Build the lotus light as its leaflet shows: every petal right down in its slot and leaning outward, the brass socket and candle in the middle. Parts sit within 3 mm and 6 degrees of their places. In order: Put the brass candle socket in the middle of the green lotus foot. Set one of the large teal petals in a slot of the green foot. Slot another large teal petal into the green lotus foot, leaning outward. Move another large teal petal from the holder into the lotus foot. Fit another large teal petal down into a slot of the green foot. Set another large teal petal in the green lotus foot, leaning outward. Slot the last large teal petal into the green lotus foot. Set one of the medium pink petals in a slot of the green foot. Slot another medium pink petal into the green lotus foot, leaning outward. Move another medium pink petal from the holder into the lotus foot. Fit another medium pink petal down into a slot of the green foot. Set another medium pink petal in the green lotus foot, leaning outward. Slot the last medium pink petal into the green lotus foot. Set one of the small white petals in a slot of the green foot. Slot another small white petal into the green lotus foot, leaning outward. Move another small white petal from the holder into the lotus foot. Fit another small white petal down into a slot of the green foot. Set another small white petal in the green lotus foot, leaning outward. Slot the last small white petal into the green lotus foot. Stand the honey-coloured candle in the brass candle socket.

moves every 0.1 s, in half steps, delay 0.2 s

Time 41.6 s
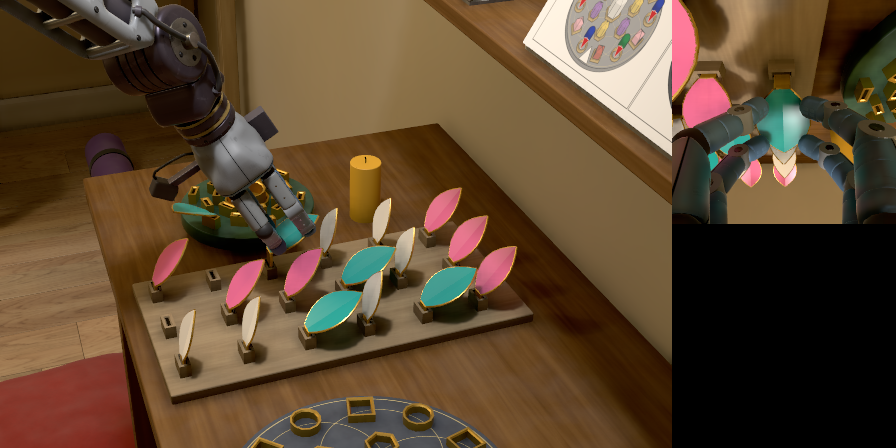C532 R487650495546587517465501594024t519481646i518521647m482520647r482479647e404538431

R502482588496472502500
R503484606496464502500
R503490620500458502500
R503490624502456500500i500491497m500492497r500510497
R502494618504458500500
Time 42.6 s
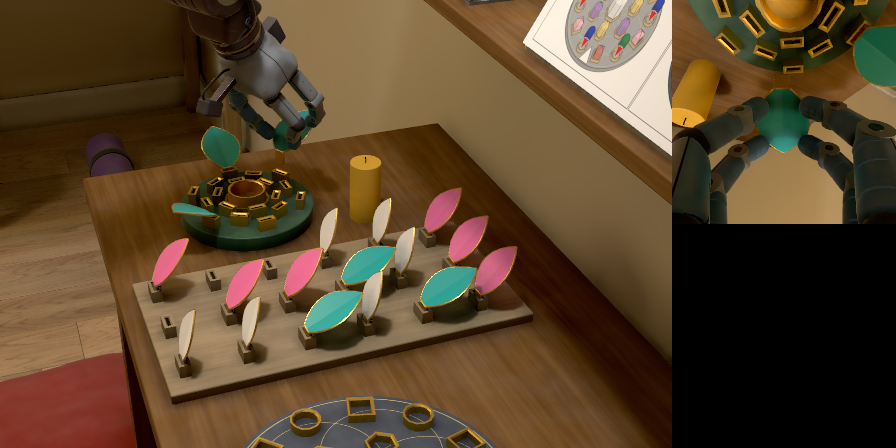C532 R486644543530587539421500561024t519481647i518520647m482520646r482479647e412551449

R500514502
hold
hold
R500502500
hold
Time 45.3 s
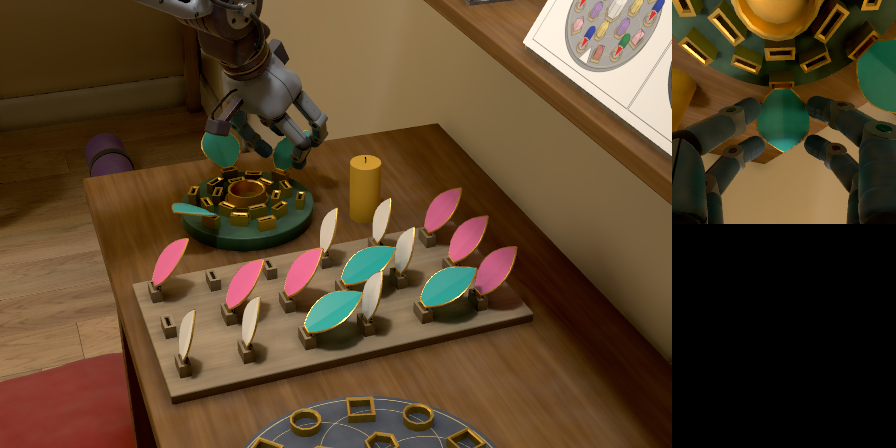C532 R486653546527589537419500558036t518474646i518526646m482526646r482474646e415556454

R495486494
R493476487
R490466479500502500500
R493468463498504502500
R499476442498510504500
R507484419497516506500
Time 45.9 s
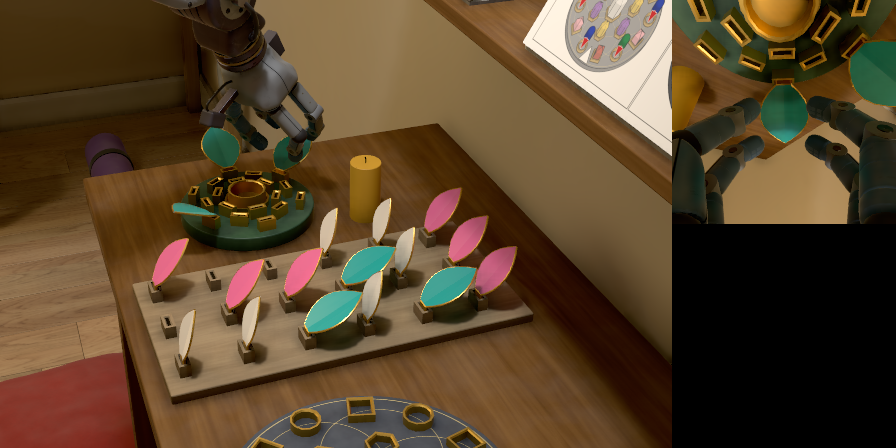C532 R484648543527589537419500559036t518474646i518526646m482526646r482474647e413553452

R511488397497522506500
R513492380497524506500
R513492374496526504500
R511492375496528504500
R509492373498528502500
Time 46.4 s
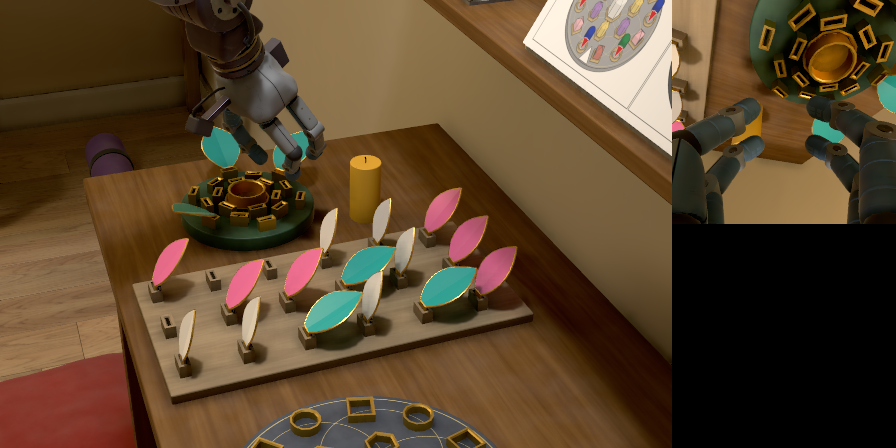C532 R486644520528591531429498570036t518474646i518526646m482526646r482474647e410544439

R509490371498528500500
R509488373498528498500
R507490377498526496500
R504490383499524494500
R503496401499522494500
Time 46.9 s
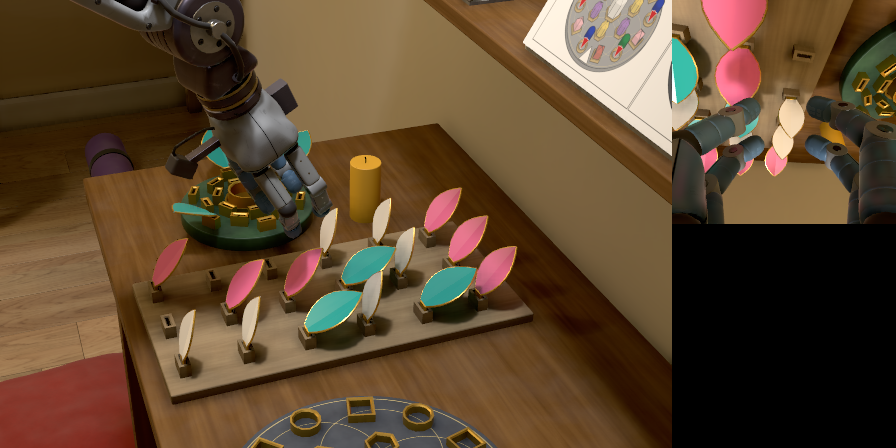C532 R489641489533591523447498585036t518474646i518526646m482526646r482474647e403535422

R507502423499518494500
R510512451500512496500
R510516475
R507516491498502498500
hold
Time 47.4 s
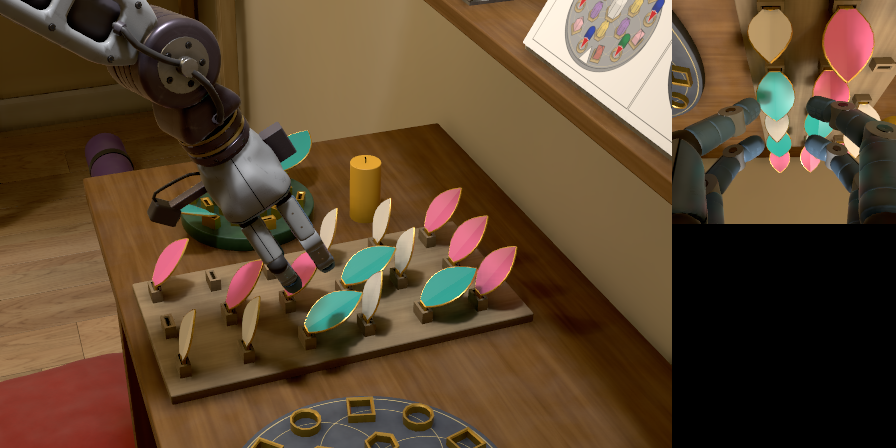C532 R492641462542589517465499594036t518474646i518526646m482526646r482474647e397532412

hold
hold
R506510501
R512524503
R521542506502500500500
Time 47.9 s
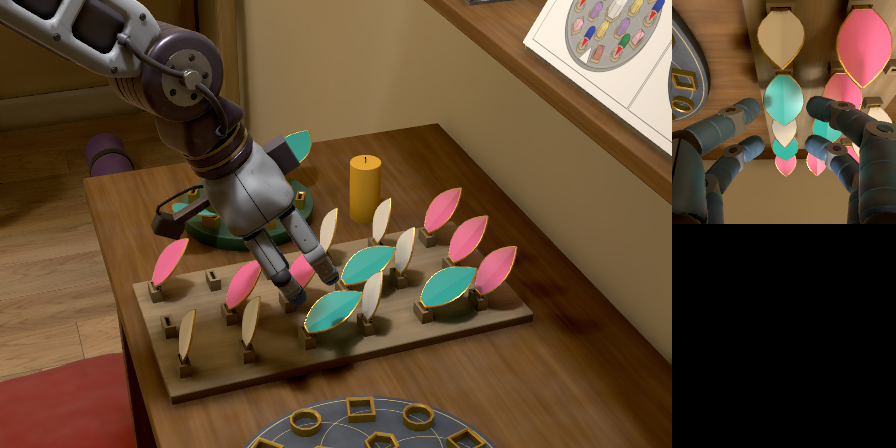C532 R493643461543589515465500594036t518474646i518526646m482526646r482474647e398532413

R525552510
R523546508
R514532505
R506516501
R502506502
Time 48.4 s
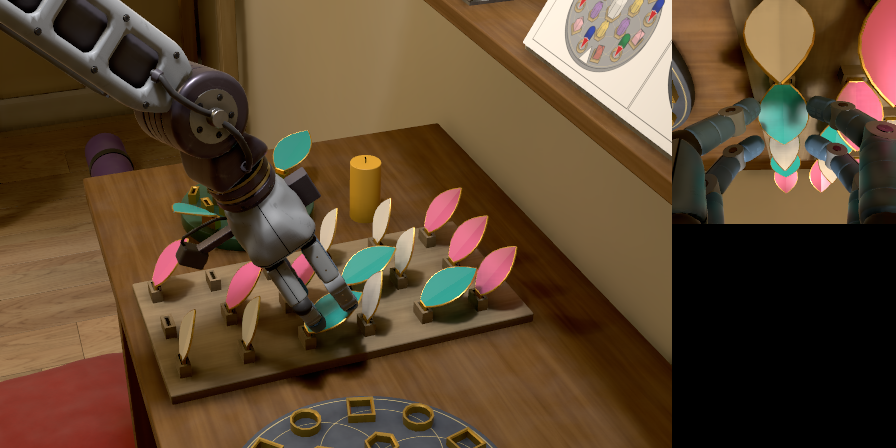C532 R498653463542589516465500594036t518474646i518526646m482526646r482474647e407536417

hold
hold
Rt500501500i500499500m500499500r500503499
Rt500505500i500495500m500496500r500506499
Rt500508500i500492500m500492500
Rt500504500i500495500m500491500r500505500
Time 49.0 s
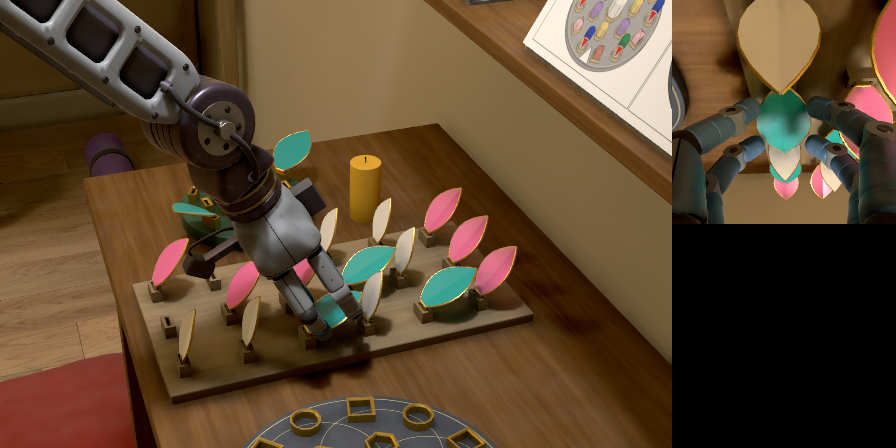C532 R499655463543589516465500594035t518474646i518526646m482526646r482475647e409537418

Rt500498500i500501500m500496500r500504500
Rt500501499i500497499r500502499
Rt500506499i500492498m500493498r500507498
Rt500505499i500493498m500495498r500506498
R500500500
R500492500502500496500t500503499m500494498r500507498
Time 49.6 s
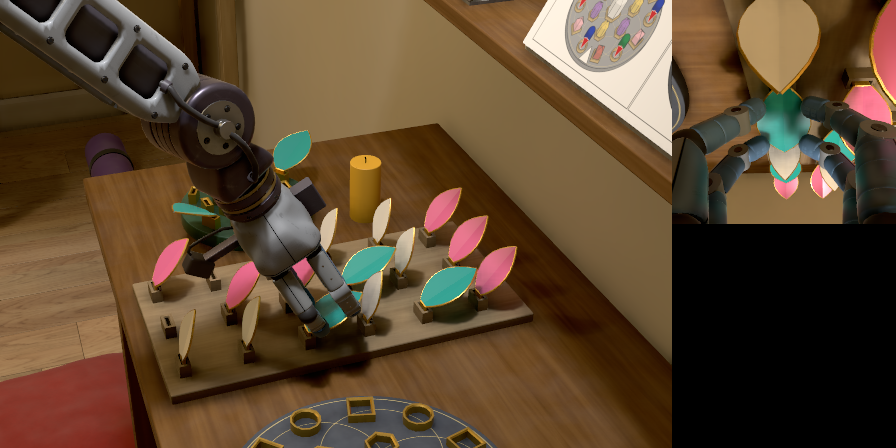C532 R499655463543589516465500594026t518480646i518521646m482520647r482479647e408536418

R498482500501500494500t500504499i500493498
R498470500501502494500
R496464502502506496500i500492498m500493498r500508498
R495458512502516504500
R494460527503528512500
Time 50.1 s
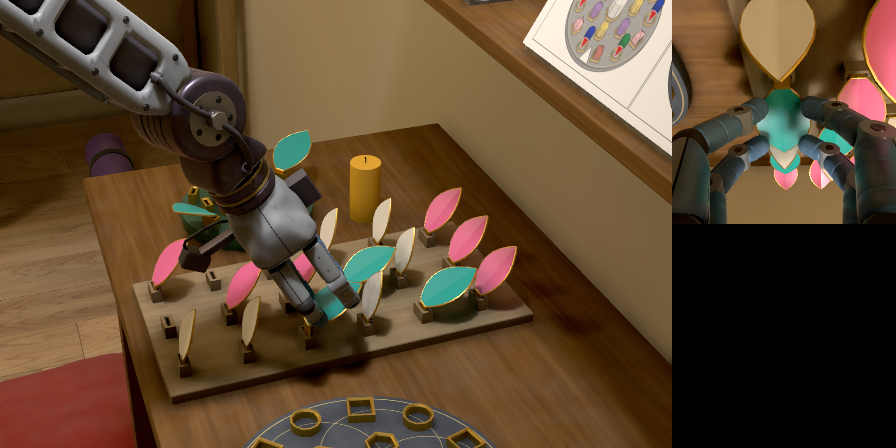C532 R498651463545588517466500594025t518480646i518521646m482520646r482479647e406535417

R492462545502546518500r500509497
R489466561500558520500
R488476573496566518500
R485486580493570515500
R480498586493570509500
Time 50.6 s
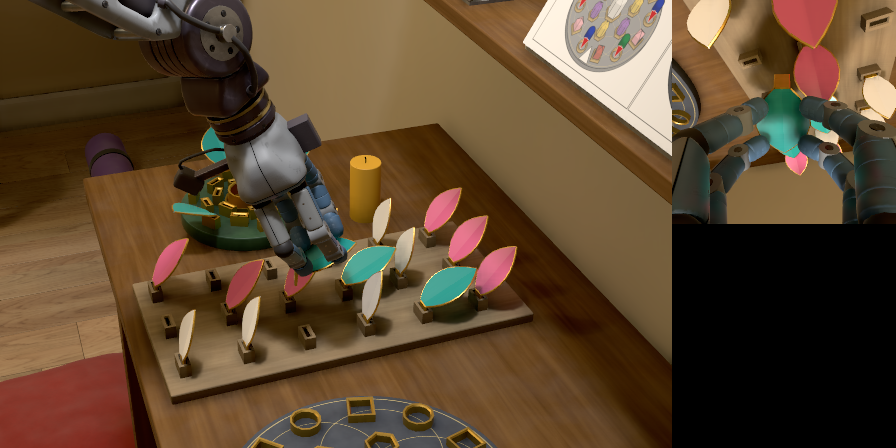C532 R496641472539592504497497600024t519480646i518520646m482520646r482479647e404536421

R478504586492572503500
R473508583490572497500
R471510581489570491500
R470512575489564487500
R474516567489558485500
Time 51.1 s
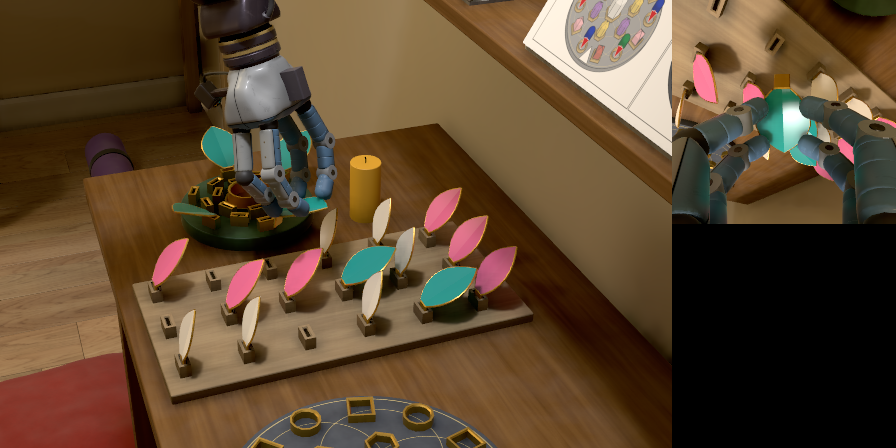C532 R490640493527593475558505581024t519480646i518520646m482520646r482479647e412548443

R479522552491546485500
R485528537493532489500
R492526519495518492500
R497522508498508496500
R498512502
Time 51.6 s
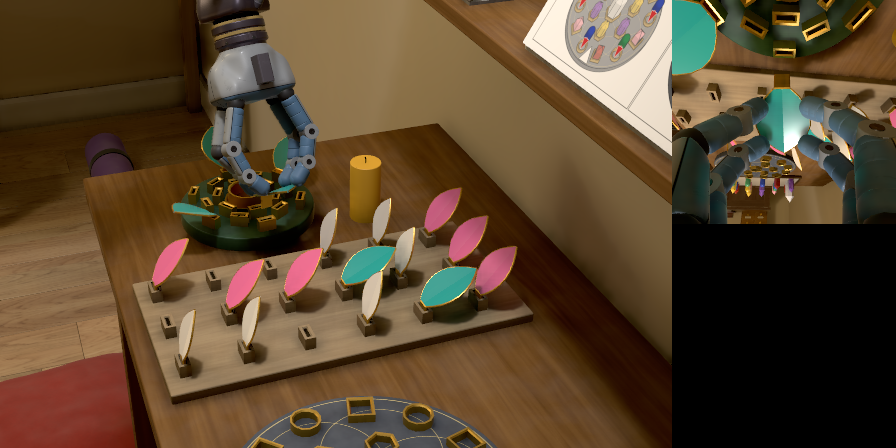C532 R483645508521587455589501545024t519480646i518520646m482520646r482479647e416563462

hold
R500500500
hold
hold
R500500500502502502500
R502500500502502504500
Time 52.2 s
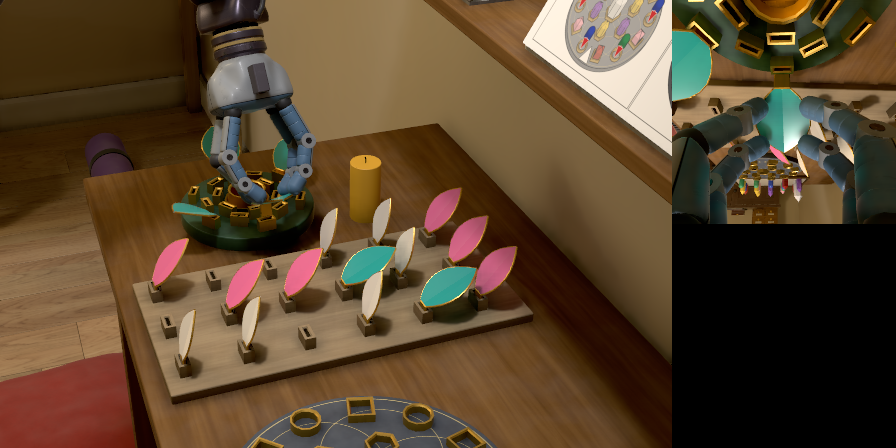C532 R482648509521586453591500542024t519480646i518520646m482520646r482479647e417565464

R502500500504502504500
R502502500504502504500
R500506500502502504500
R500512500
R500514500
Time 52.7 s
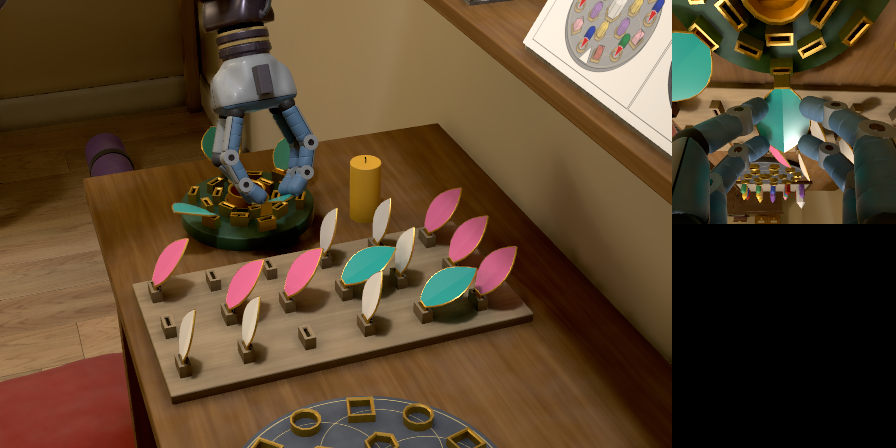C532 R483648509518588456591502540024t519480646i518520646m482520646r482479647e417565463

R500516500
R500516500
R500514500
R500508500
hold
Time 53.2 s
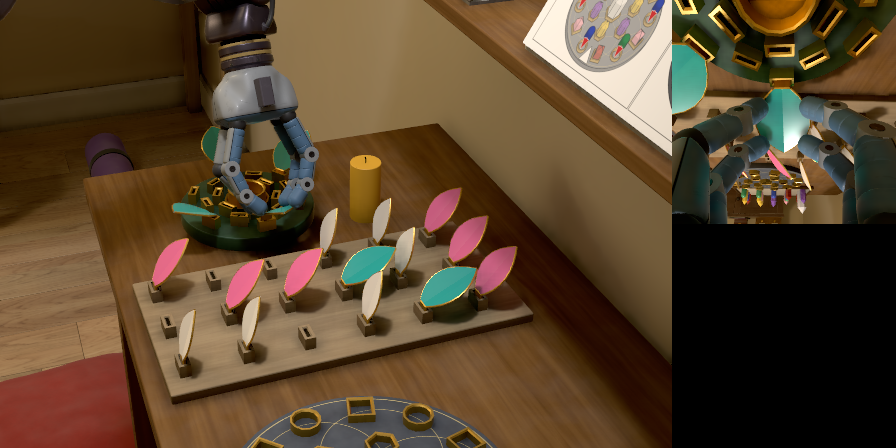C532 R483652509517588455592502540024t519480646i518520646m482520646r482479647e418567464

hold
Rr500508497
Rt500502499i500495498m500496498r500505498
Rt500497500i500501500m500502500r500500499
Rt500494500i500505500m500506500r500496500
Rt500494500i500506500m500507500r500495500
Ri500505500r500495500
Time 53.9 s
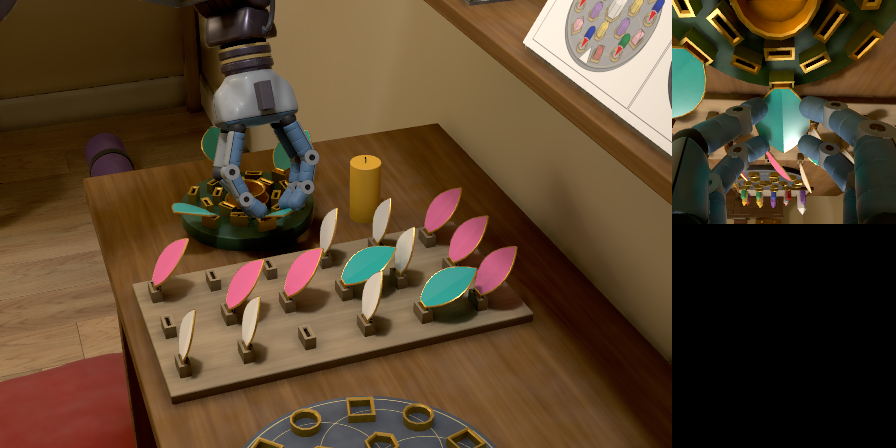C532 R483652509517588455592502540025t519480646i518520646m482520646r482478647e418567464

Rt500499500m500502500r500498500
R498492504
R497484508
R495474512
R495468512500496502500
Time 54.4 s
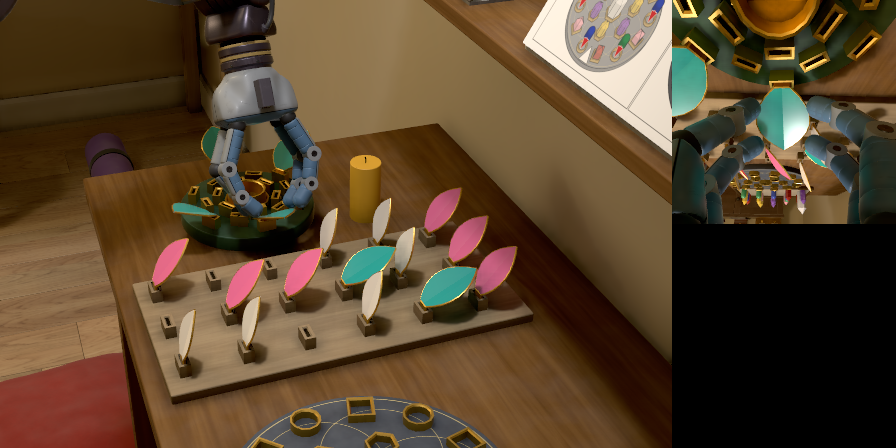C532 R482651509517588455592502540036t519474646i518526646m482526646r482474646e418567464

R500470504502486504500
R509476491505476508500
R518482476507462511500
R525486464509448513500
R530488451511436513500
